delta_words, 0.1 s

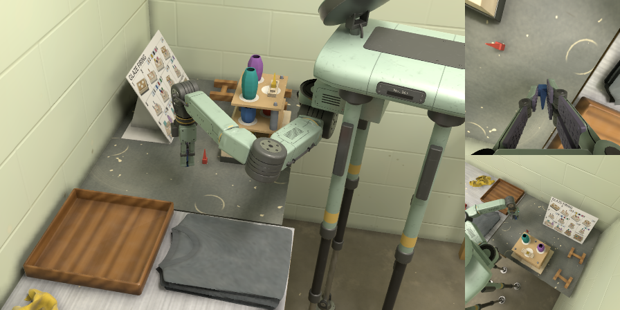R -118 1049 1414, -1 100 0, 24 0 -97, 15. Base. Camera 1158, 2 59 81, 100 -3 0

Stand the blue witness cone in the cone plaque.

R right 7 up 26 away 57 ccw 1 close 6
